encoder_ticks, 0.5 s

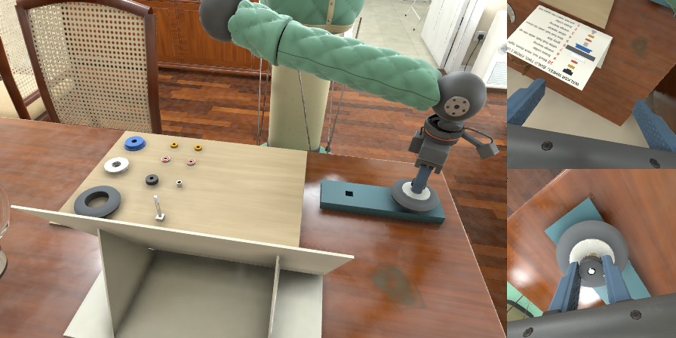R joints 78 4 -92 71 -101 83 5, 831 205 81, 0 0 -100, 89 -46 0, 28. L joints 93 31 -69 83 87 -86 53, 934 77 512, 30 -33 -90, 5 94 -33, 110. Torso joints 683. Camera 1414 -126 578, -77 -5 -64, -7 100 1
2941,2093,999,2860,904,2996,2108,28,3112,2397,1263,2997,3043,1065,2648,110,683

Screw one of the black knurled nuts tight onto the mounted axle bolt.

2928,2093,1018,2857,887,3009,2532,17,3112,2397,1262,2997,3043,1065,2648,110,682
